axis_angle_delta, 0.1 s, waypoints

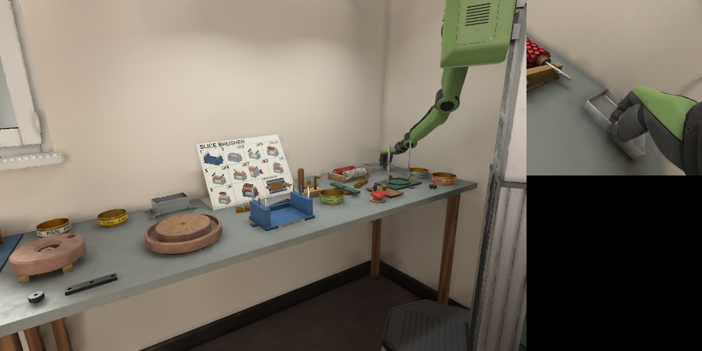R 374 -568 29, 20 -14 -97, 82 -52 24, 0, tips 17 43 123, 21 56 125, 2 52 124, -12 50 121. Base. Camera 111 1224 438, 50 -83 -25, -86 -50 -5

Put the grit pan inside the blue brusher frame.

position: 0.0 0.0 2.0; rotation: 0.88 -0.27 0.40 1.0; gripper: 0.0; thumb: 0.3 3.7 -2.4; index: -0.2 -2.8 -1.5; middle: 0.3 -1.2 -0.7; ring: 0.0 -0.3 -0.1
base: 0.0 0.0 0.0
